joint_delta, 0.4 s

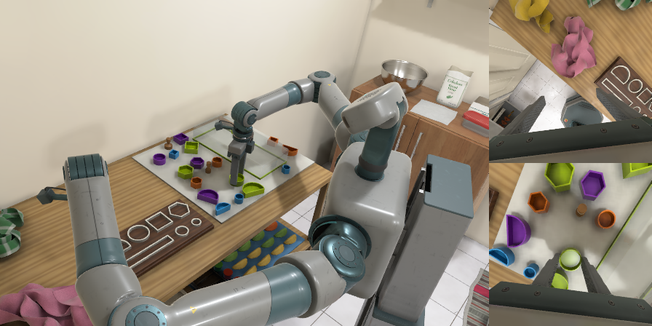R joints 90 64 -97 125 86 -84 61, 479 -332 36, 0 0 -100, 0 -100 0, 54. L joints 111 59 -94 106 104 -100 76, 553 368 226, -1 0 -100, 48 -88 0, 128. Torso joints 640. Base. Camera 86 917 1023, 23 -78 -58, -93 -36 11

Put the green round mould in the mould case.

R528497520503535471503490 B500500500
